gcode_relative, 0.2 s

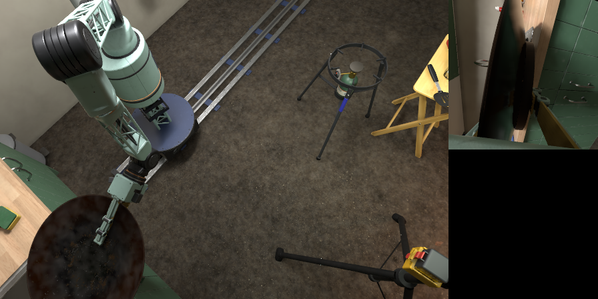R -492 -760 959, -89 -39 -23, 21 9 -97, 19. Base. Camera -124 -1192 1981, 18 37 -91, 78 -61 -10

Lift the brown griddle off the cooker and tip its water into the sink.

G91 G1 X-5.8 Y-2.9 Z-7.6 A-1.1 B2.2 C0.0 S0.0
